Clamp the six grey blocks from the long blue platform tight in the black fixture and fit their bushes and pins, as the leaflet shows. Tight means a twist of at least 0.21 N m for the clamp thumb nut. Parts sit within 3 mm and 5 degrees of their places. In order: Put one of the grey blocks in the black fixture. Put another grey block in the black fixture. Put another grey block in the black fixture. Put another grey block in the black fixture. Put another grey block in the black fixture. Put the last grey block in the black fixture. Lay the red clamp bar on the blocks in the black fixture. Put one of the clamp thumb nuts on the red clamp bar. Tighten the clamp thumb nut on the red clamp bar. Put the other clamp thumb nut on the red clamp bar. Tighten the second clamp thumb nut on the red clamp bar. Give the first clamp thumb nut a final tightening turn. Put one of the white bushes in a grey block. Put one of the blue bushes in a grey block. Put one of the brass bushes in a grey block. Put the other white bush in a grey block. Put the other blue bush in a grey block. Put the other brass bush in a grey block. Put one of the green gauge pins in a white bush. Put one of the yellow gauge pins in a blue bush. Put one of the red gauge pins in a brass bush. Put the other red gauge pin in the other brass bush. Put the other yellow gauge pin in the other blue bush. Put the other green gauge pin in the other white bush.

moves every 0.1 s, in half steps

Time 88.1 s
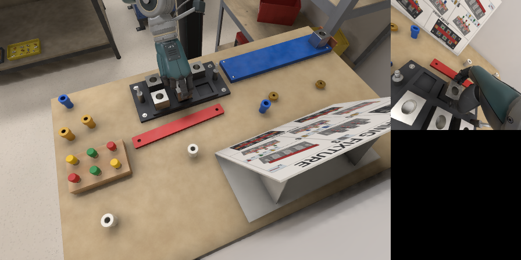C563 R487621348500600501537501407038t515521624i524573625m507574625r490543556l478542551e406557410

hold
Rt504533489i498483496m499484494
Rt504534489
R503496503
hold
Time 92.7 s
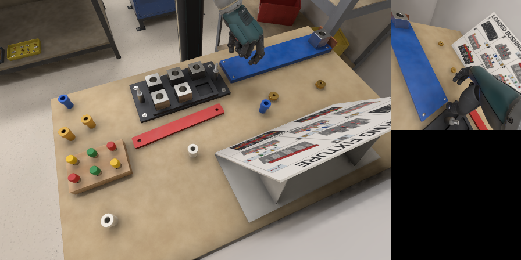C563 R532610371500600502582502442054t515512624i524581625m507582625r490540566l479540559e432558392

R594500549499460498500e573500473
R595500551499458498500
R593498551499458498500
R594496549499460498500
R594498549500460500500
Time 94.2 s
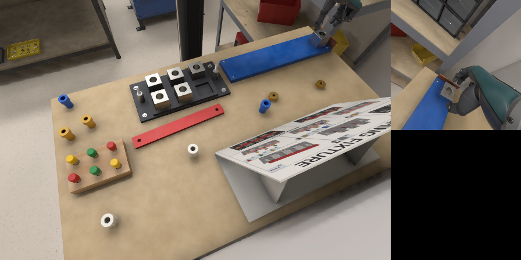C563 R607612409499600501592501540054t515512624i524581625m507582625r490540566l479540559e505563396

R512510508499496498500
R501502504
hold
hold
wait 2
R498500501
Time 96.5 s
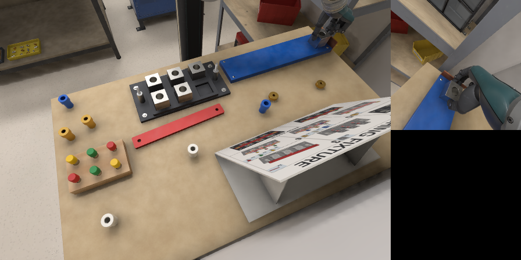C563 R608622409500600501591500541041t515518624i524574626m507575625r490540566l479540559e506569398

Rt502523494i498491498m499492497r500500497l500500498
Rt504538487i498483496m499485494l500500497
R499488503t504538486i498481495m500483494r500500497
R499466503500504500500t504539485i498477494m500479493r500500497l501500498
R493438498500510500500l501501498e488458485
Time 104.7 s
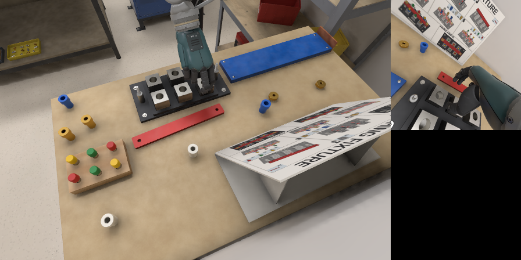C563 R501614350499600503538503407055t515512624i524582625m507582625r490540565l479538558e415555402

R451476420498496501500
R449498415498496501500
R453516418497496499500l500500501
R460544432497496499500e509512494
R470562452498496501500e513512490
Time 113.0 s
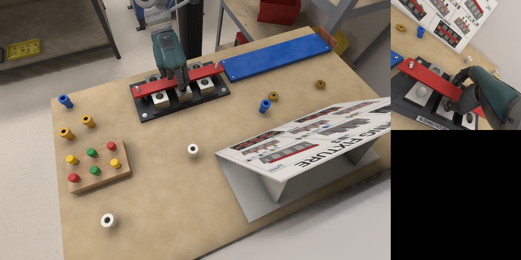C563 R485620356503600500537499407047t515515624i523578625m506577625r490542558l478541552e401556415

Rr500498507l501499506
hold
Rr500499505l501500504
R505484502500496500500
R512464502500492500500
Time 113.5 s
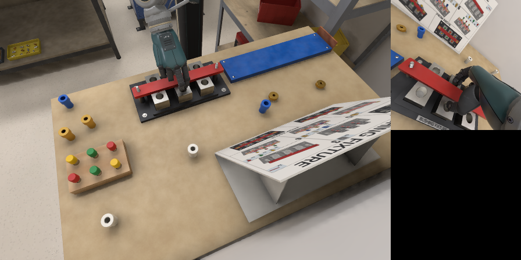C563 R485619356503600500538499407050t515514624i523579625m506580625r490540566l479539559e401556415

R539452500498482501500
R570452498498468501500
R595464495500458500500
R605480493500454500500
R609492494501450502500
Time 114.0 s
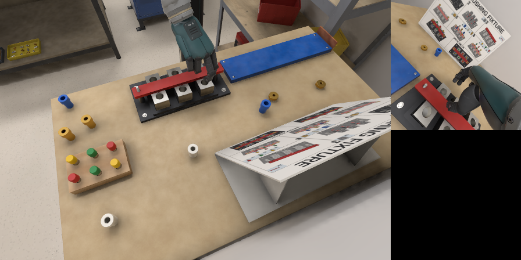C563 R504609355502600501564499423050t515514624i523579625m506580625r490540566l479539559e411555405

R609496494498446501500e573496445
R607498494498442501500
R607498494498442501500
R610498495498442501500
R607500494498444501500
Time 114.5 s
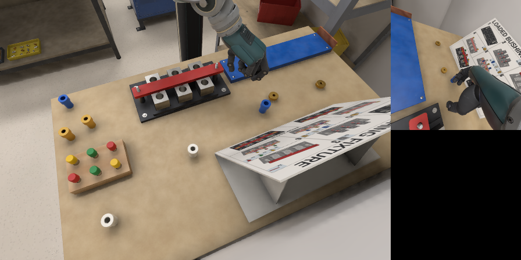C563 R534609353501600502594500466050t515514624i523579625m506580625r490540566l479539559e435556391

R606508495497446499500
R601522495497448499500
R587546496498452501500
R566568498498458501500
R537568501498468501500
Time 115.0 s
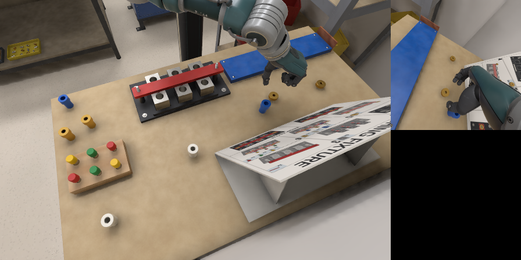C563 R557616351500600502600500508050t515514624i523579625m506580625r490540566l479539559e465565386

R514554503497480499500e538524504
R503528503e518514502
R501508502500498500500e510508503
Re507502502
R501500502
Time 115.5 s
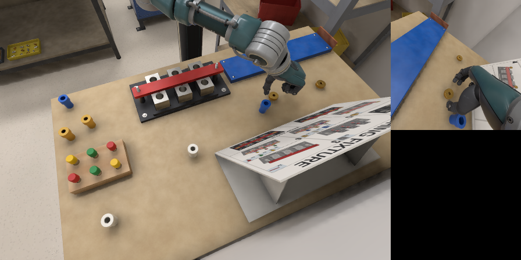C563 R560626351500600502598499521050t515514624i523579625m506580625r490540566l479539559e470569387

Rt500502500i500499500m500499500
R499508503498500501500t500505500i500495500m500496500
R499520503
R501530502t500504500i500495500m500496500
R501530502i500499500m500500501
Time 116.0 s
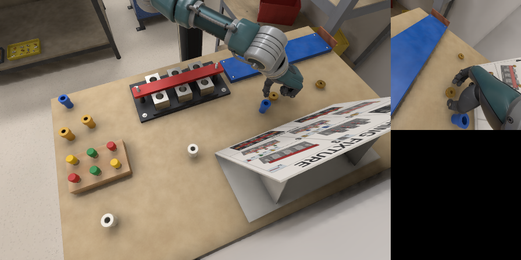C563 R560629350500600501598500521042t515519624i523575625m506576625r490540566l479539559e471571387

R501520504t501508499i500497500m500497500r500501499l500500499
Rt500499500i501500500m500501500r500501500l500499500
Rt500507499i500496500m500496499r500500499l500500499
Rt500497500i500501500m500499500r500500501l500500501
Rt500500501i500499500
Rt500504501i500494500m500495501
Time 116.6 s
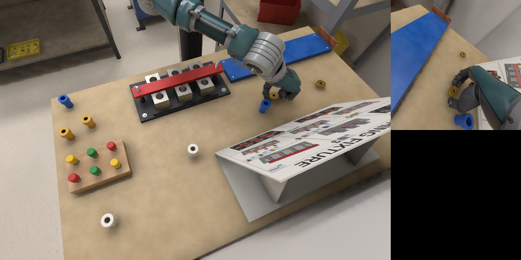C563 R560632351500600501598500521035t515522624i524573625m506573625r490540566l478539559e471572388

Rt500509500i500489500m500489500
Rt500504499i500498500m500498500l501500500
Rt501511497i499496499m500496498r500500498l501500498
Rt502518494i499493497m500495497r500500497
Rt502520494i498490497m499491497l501500497
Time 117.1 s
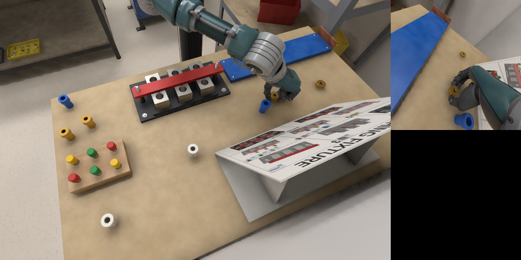C563 R560632350500600501598500521023t515529624i524567625m506568625r490540565l479539558e471572388

R499482503500494500500i499489497m499491497r500500497
R497458503500488500500i498489497r500500497l501500497
R490432508500470500500
R481416512498448501500r500500497l500500498
R466420518500436500500l500500498e522460496
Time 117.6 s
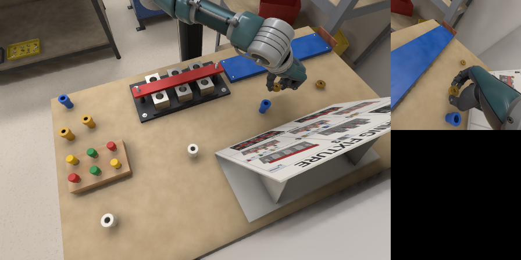C563 R558620351500600500590500543022t515530624i523567625m505566624r490540561l479539555e473567387

R452432521500434500500e513462495
R439452526500432500500r500501497l500501498e503476497
R432472529501432502500e497486499
R430486530501432502500e495490498
R430494530501432502500t501518494i499489497r500501499l500501499
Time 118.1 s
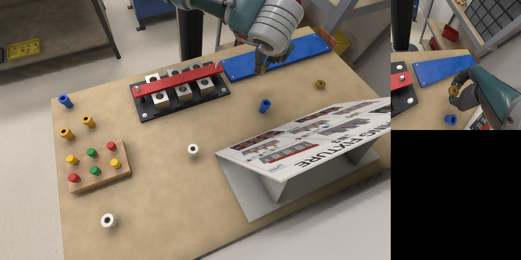C563 R543609357501600500554499584022t515530624i523567625m505566624r490541557l479540552e471561386

R427498533501432502500
R423500534501432502500
R419502534501432502500t502518495r500501499l500501499e464478497
R417502535501436502500e452462499
R428504530501450502500e457462500
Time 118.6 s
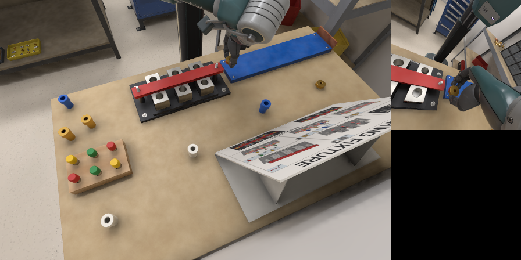C563 R521609365502600500489500599022t514530624i524566625m505566624r490542556l478542551e460557385

R449510522501466502500e468472502
R473508513501482502500e486484501
hold
hold
hold
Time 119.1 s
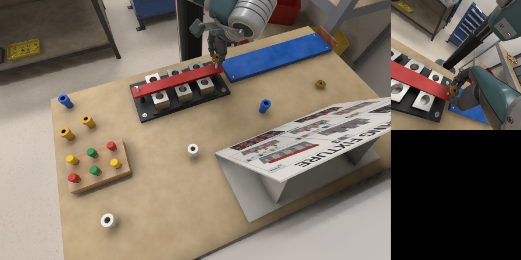C563 R514610368501600501473500596022t514530624i524566625m505566624r490542556l478542551e456552386

hold
R501502502
R501506502
R501510502
R501508502
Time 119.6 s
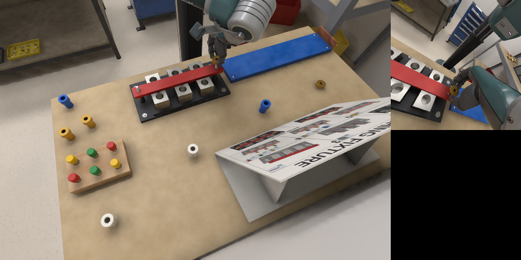C563 R513612368501600501473499596022t514530624i524566625m505566624r490542556l478542551e456553386

R501506502
R503504503
R504504505
R502506506
R500506504
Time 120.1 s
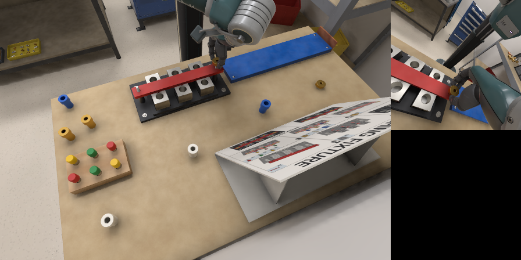C563 R514614368501600501473499596021t514530624i524566625m505566624r490542556l478542551e457554386

R499506503
R501508502
R501508502t504518494i498489497r499501500
R501508502
hold
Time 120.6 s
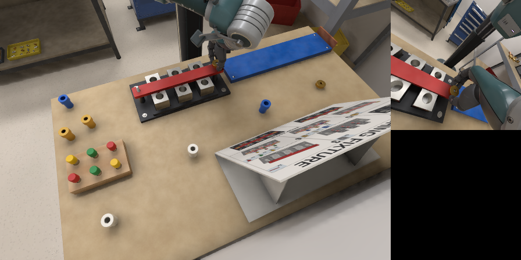C563 R514616368501600501473499596021t515529624i524566625m505566624r490543556l478542551e457555386

hold
R500500504500532500500
R500500504500566500500t503520494e457506506
R498500505500588500500
R500498504500598500500e425506517
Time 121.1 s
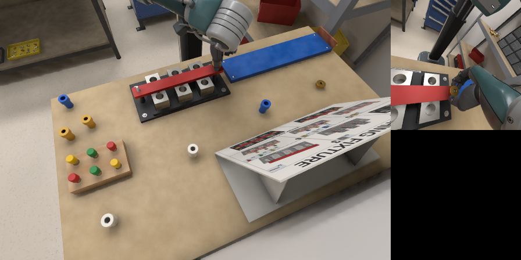C563 R514616368500600500522499597021t514529624i524565625m505566624r489543556l478542551e448556387

R500498504502602499500
R500500504501604497500e409500531
R501500504499604498500
R501500504500604500500e417486539
R501500504499600498500
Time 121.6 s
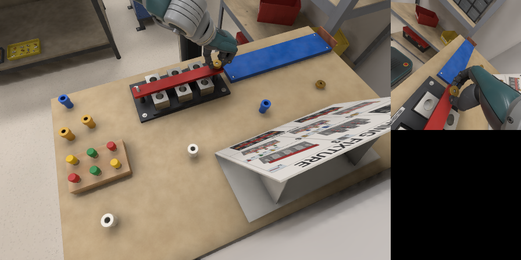C563 R513616368500600501589500546021t514529624i524565625m505566624r489543556l478542551e426555395

R501500504499596498500
R501500504499586498500
R503500501499574498500e471476518
R503500501500570500500
R501500504500570500500
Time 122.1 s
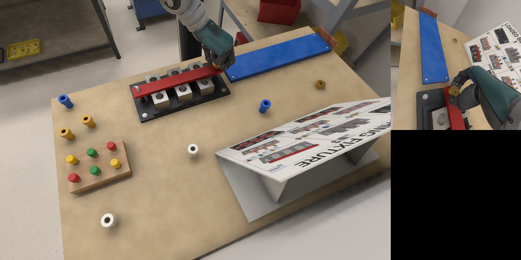C563 R513616368500600501594501465021t515529624i524566625m505566624r489543556l478542551e416550401

R501500502500570500500
R503500501502572499500
R503500501500580500500t504520493i498488496m501493498
R503500501500588500500
R502500499500596500500
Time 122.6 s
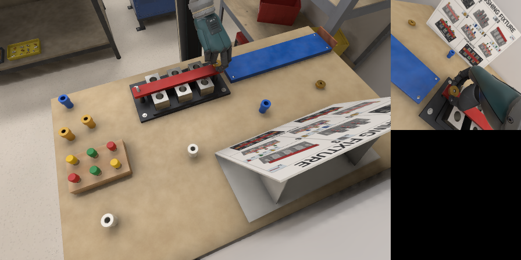C563 R513616368500600502553501415021t515529624i524565625m506566624r489543556l478542551e419552399

R502500499500602500500
R503500501500604500500
R502500499501604502500
R502500499501604502500e596516466
R503500501501604504500e592492470
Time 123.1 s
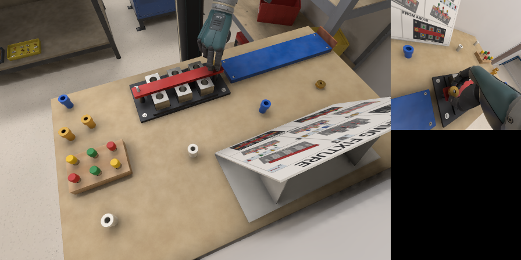C563 R513616368502600501453502412022t514528624i524564624m507565624r489543556l478542551e440557389

R501500502503602503500e591458475
R500500500503602501500e583440480
R500498500501596502500
R501498502501586502500
R498498501503558501500t506522493i498490497
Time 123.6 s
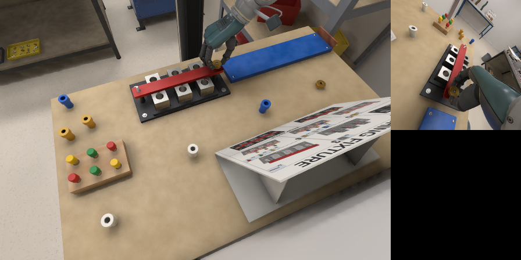C563 R514616368501600500403501476022t513528624i524564624m507565624r489543556l478542551e459552385

R498498501503526501500
hold
hold
R501498502500500500500
hold
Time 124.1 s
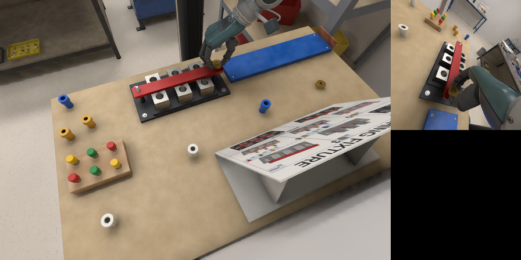C563 R514616368500600500402500482022t514528624i523565625m507565624r489543556l478542551e460553385

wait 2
Rt504517495i499493498m500495498
Rt501506499i500497500m500498500
Rt500499500i500501500m500501500
Rt500499500i500501500
R501500502t500499500i500502500m500502500
Rt501499500i500503500m500503500
Rt501495500i500506500m500506500r500499501l500499501
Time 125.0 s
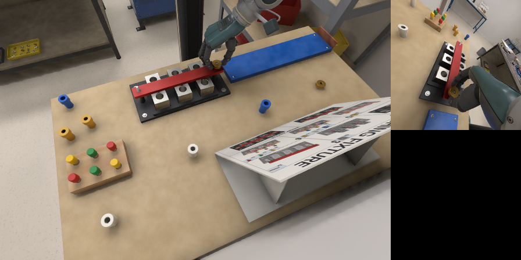C563 R513616368500600501402501482028t514525624i524568625m507568625r489543556l478542551e460553385

Rt501494499r500500503
Rt501496499r500498506l500499504
Rt500499500r500499504l501498506
R501498504500494500500m500500501r501497504
R501498502500468500500r501498504l501500503e489478500
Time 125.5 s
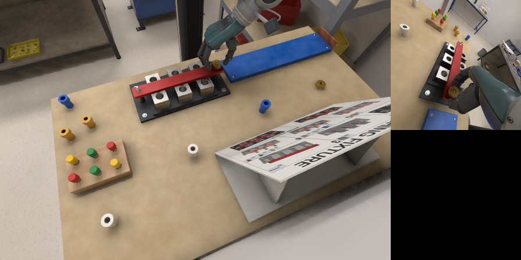C563 R514616368500600501402501481037t515520624i523572625m507573625r490541562l478540557e460553385

R498496501500438500500i500501500l500500502
R499496503500416500500r500500502l500500502
R501498504500402500500r499501501e445474509
R501498504498398501500r499501501
R501498502497398499500
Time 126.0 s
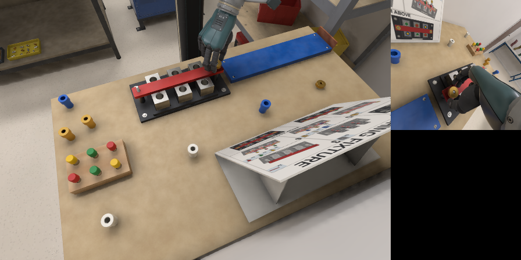C563 R513616368500600501452501412037t515521624i524573625m507573626r490540566l478540559e448545387

R501498502499398498500r500500501e411482526
R501500504500398500500
R501500504498398501500
R500500504499400498500e412496543
R499498503499406498500
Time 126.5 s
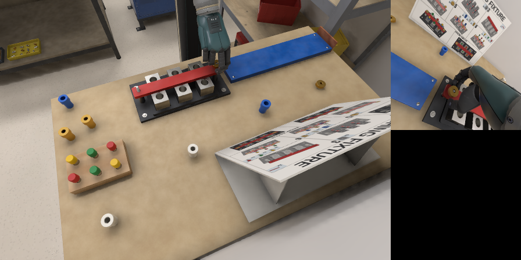C563 R513616368500600501535501406037t515521624i524573625m507572626r490540566l478540559e425542395

R501498502499412498500
R501500502499422498500
R502498499499432498500
R500498500500440500500
R500498500500444500500
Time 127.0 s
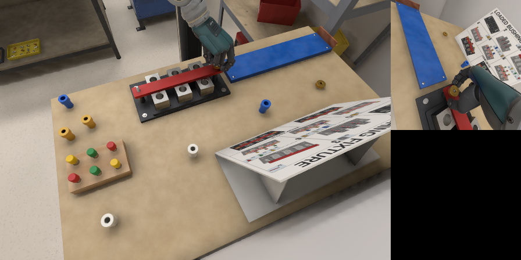C563 R513616368500600501587501451037t515521624i524573625m507572626r490540566l478540559e417540400

R502498499500444500500
R500498500500442500500e501528497
R501500502500440500500
R501498504500434500500
R503496503500424500500
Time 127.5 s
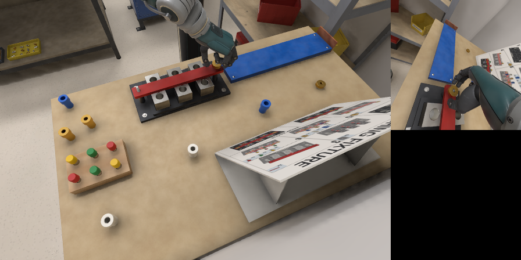C563 R513616368500600501600500505037t515521624i524573625m507572626r490540566l478540559e420545399

R501500504500414500500e545522472
R501500504500406500500
R501500504500400500500
R501500504500396500500e585512464
R501498502500396500500
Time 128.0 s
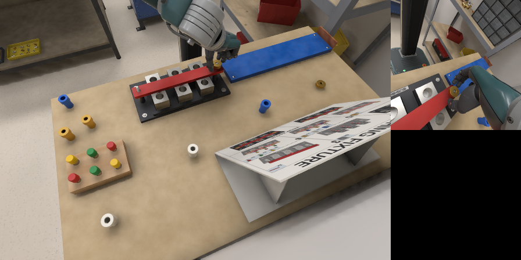C563 R513615368501600501551498586037t515521624i524573625m507572626r490540566l478540559e436550390

R501498502499398503500
R501500502499400503500e585498482
R501500502499410503500
R501500502497428503500
R499500503496460501500
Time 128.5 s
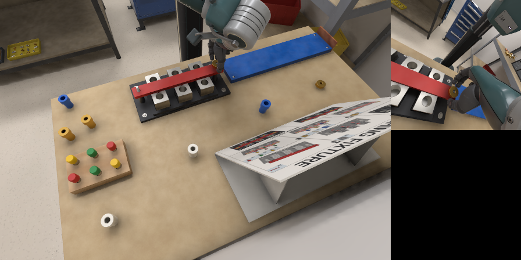C563 R514616368501600502479499598037t515521624i524573625m507572626r490540566l478540559e456550385

R498498501498488501500
hold
hold
Rt500504500i500497501m500495500
Rt500510500i500492501m500494500
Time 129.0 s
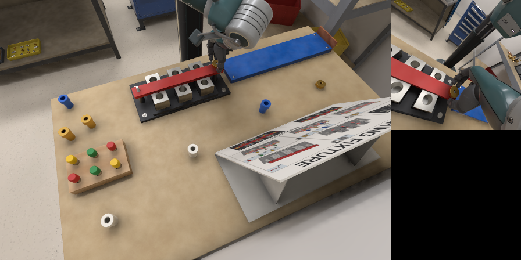C563 R513616368501600501474499597034t515522624i524572626m507570626r490540566l478540559e457550385

Rt500510500i500490500m500494500
Rt500504500i500493500m500494500
Rt501504499i500497499m500496499
Rt501513496i499494498m499493497r500500498l501500498
Rt502522493i499491497m499490495r500500497
Rt502522493i499490497m499489495l501501497
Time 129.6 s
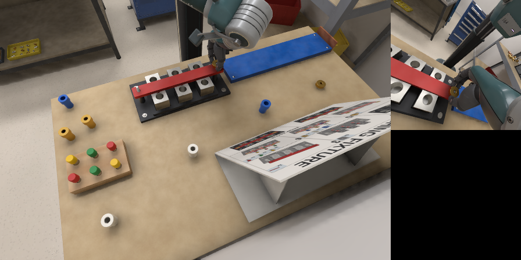C563 R513616368501600501474499597022t515528624i524564625m506566625r490540565l479540558e457550385

R501498504500508500500t502522493i498489497m500487496r500500497
R501498504500538500500r500500497l501500498e481500501
R501498504500568500500l500500498
R501498504500588500500m499488495r500500497l500500498e434500513
R503500501500598500500
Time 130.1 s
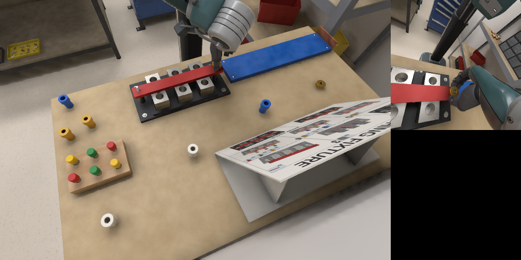C563 R513616368500600501509499600022t515528624i523564625m507566626r490540561l479540555e448550387

R503500501500602500500r500501497l500501498
R503498501499604498500e409498531
R503500501499604498500
R502500499499602498500r500501498l500501498
R500500500497600499500
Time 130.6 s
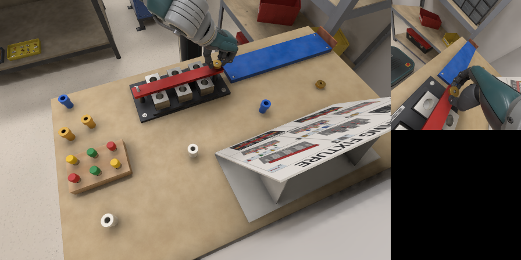C563 R514616368500600502591499542021t515528624i523564626m506565625r490541558l478541552e426549395

R500498500497594499500e450456532
R500498500499580498500r500501499
R500500500500566500500
R500500500498560501500
R500500500498558501500e491492506
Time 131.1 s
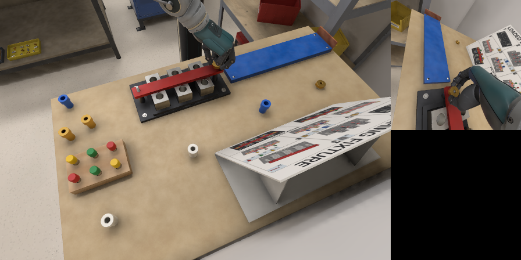C563 R514616369500600502597500477021t515529624i523564626m505565625r490542556l478542551e418540400

R500500500500560500500e489520504
R500500500500562500500
R500500500500568500500t500522492r499501500
R500500500501578502500
R500500500501588502500
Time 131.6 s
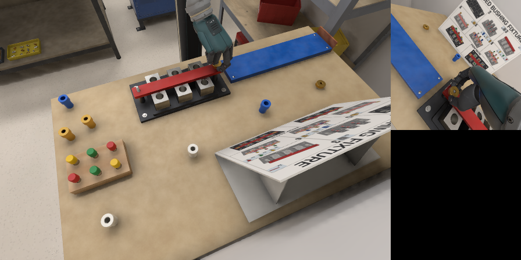C563 R514616368501600502562501421021t515529624i524564626m505565625r490542556l478542551e419544399

R499500498498596501500e557506465
R499498498498600501500
R500498500501604502500
R500500500503604501500
R498498501501604502500e589510469
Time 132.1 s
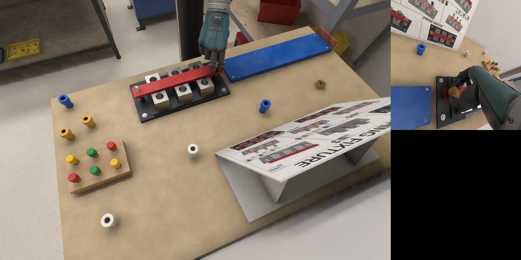C563 R514616368501600501483501401021t514528624i523563625m505565625r490543556l478542551e439548389

R498498501501604502500e589504476
R499500503503604503500
R499500503503600503500
R497500503503592501500
R498498505501578502500
